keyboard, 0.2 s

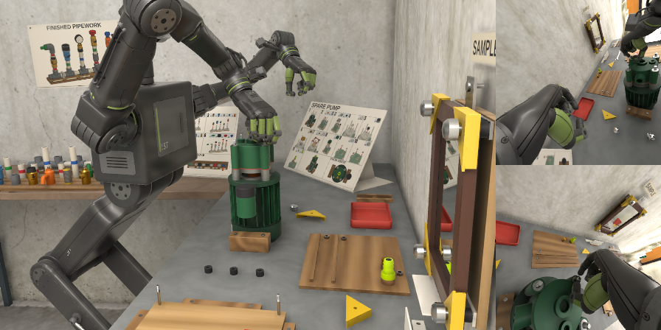R 27 229 1064, -1 100 0, 68 1 -74, 6, tips 18 32 107, 18 63 108, 6 44 72, -10 41 63, -22 39 56. L 144 150 1369, -9 97 -24, -57 15 81, 8, tips 18 -30 106, 18 -64 108, 6 -44 74, -10 -40 66, -22 -39 60. Base. Camera 487, -1 25 97, 100 5 0

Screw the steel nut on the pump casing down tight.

R> d1 r1 q25 ring 0 -1 1 little 0 0 1
